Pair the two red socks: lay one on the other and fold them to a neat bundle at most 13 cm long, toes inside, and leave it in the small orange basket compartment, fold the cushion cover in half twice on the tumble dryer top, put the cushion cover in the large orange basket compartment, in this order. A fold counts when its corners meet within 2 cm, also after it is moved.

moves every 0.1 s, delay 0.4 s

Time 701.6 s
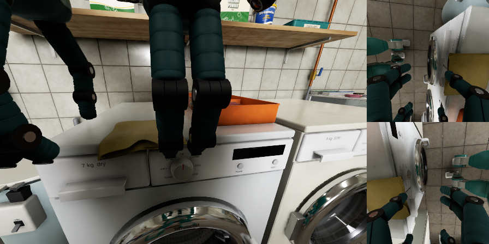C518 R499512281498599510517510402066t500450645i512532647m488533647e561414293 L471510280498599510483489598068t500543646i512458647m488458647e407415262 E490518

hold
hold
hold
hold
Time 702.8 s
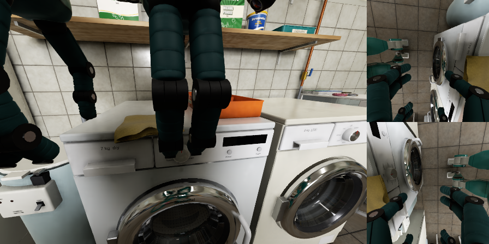C518 R499512281498599510517510402066t500450645i512532647m488533647e561414295 L471510280498599510483490598068t500543646i512458647m488458647e407414264 E490518

R497508526516500503500t500504499i500495499m500495499 L497511525516499503500t500499500i500501500m500501500
R497509528518500503500t500503500i500501500m500501500 L497512525517499503500t500492499i500506499m500506499
R497508528518500503500t500506500i500497500m500497500 L497511526518500503500t500498500i500503500m500503500
R498509527518500503500t500511499i500494499m500495499 L496512526518500503500t500493499i500506499m500505499
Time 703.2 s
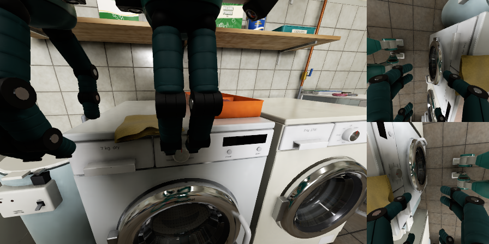C518 R498513287496598521517522404054t500462645i512533647m488533647e559415297 L470512286496598521484478596059t500538646i512462647m488463647e408416267 E490518

R498510524518500503500t500501500i500501500m500502500 L497513523518499503500t500501500i500501500m500500501
R498510520518500503500 L498513519518500504500e522517521
R499510516518500503500t500496501i500505501 L499513514518500504500i500498500e525518522
R499511512518500503500 L499513511518500503500e526524522
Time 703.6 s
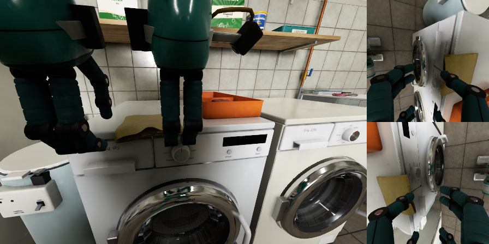C518 R497517300492589546516546413048t500466645i512531646m488531646e553417298 L468517298492589546485454587049t500533645i512467647m488467646e414420273 E490518

R499511510518500504500 L500514510518500503500e529528522
R499511510518500504500 L500514510517500503500e529530520
R500511510517500503500 L500513510516500503500e527531517
R500510509515500502500 L499512509515499503500e526531515
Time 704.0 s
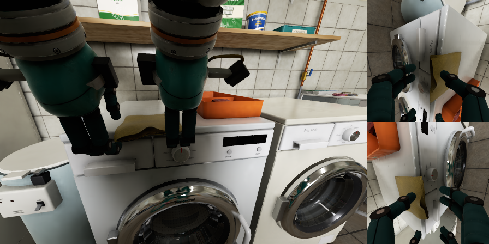C518 R496521309488573567513568428049t500466645i512532647m488532646e541424300 L468523306488573568487431571050t500534645i512468646m488467647e424429283 E490518

R500508506511500502500e477519498 L499510506512499502500
R500504504508500501500e481510495 L500505503508500502500
Re489503495 L500501502
R500503500
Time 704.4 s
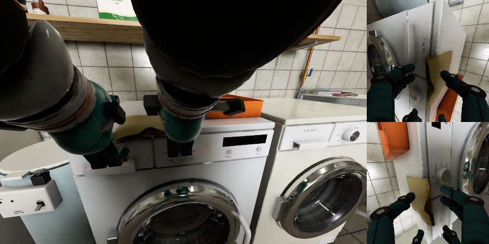C518 R496526313485553584509585448050t500466646i512533647m488533646e528436302 L468528310485553584491415552050t500534645i512467646m488467647e436443290 E490518

hold
L500500500500500500500
R500500501
R499500505 L499500504
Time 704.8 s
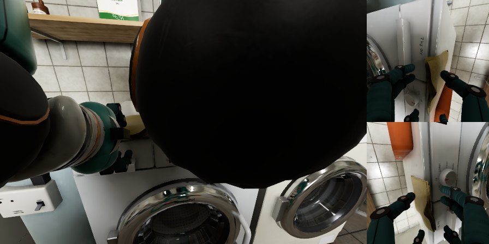C518 R496527315484544588508590457050t500466646i512533647m488533646e523438301 L468529312484544588492410543050t500534645i512467646m488467647e439446292 E490518

R498500509 L499500509
R498500513 L498500513
R497500515 L497500516
R496500517 L497500517
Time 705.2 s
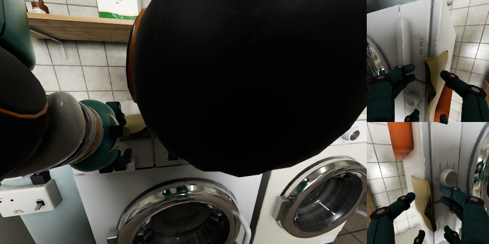C518 R496527316484544588508590457050t500466646i512533647m488533646e523438301 L467529312484544589492410543050t500534645i512467646m488467647e439446292 E490518

R497500517 L497500516
R497499513 L498499513
R498498509 L499498509
R499496505 L499495504e490501498
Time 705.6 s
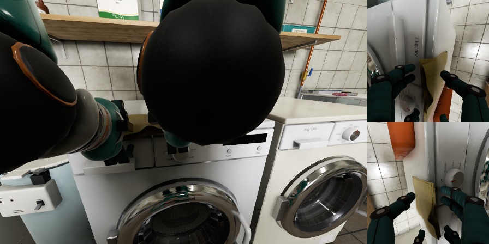C518 R494527322484544588508590457050t500466646i512533647m488533646e526436302 L466529319484544589492410543050t500534645i512467646m488467647e436444291 E490518

R500496501 L500493501e487500499
R500496499 L500492500
R500496499 L500493499
R499493500501500501500 L501490500
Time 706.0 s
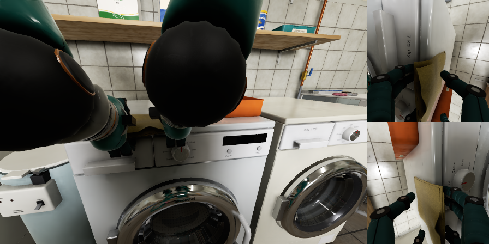C518 R493526327484544588508590457050t500466646i512533647m488533646e528435302 L466529323484544588493410543050t500534645i512467646m488467647e432444290 E490518

R500497499 L500495499
R500499500
hold
hold
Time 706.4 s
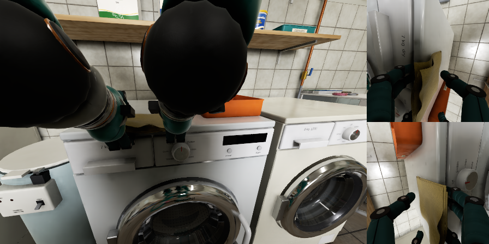C518 R493524327484544588508590457050t500466646i512533647m488533646e529433301 L466524323484544588493410543050t500534645i512467646m488467647e430441289 E490518

hold
L500499499
L500498497
L501498496
L501498495
L501498494
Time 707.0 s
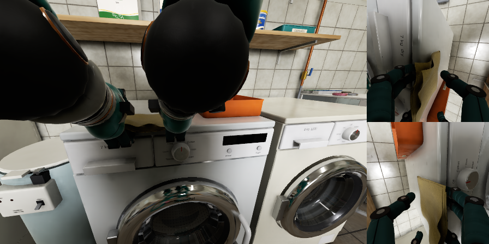C518 R493523327484544589508590457050t500466646i512533647m488533646e529433301 L466524323484544588493410543050t500534645i512467646m488467647e430440289 E490518

L501497494
L501497495
L501497495
L501498496
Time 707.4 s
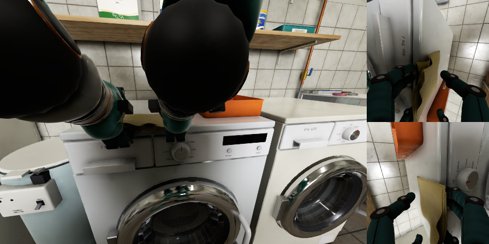C518 R493523327484544589508590457050t500466646i512533647m488533646e529433301 L466523321484544588492410543050t500534645i512467646m488467647e430440289 E490518

L501498497
L500499498
hold
hold
